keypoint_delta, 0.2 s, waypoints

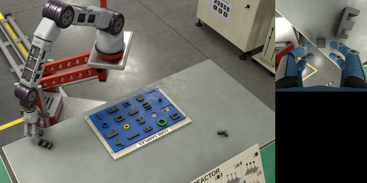R -478 1412 1197, 0 100 0, -17 0 -99, 48, tips 19 -32 146, 18 32 146, -18 32 146, -18 -32 147. Base. Camera 1443, 1 69 72, 100 -1 0

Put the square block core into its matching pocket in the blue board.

R500511500496500481504500519t500510500i500489500m500489500r500511500 B500500500
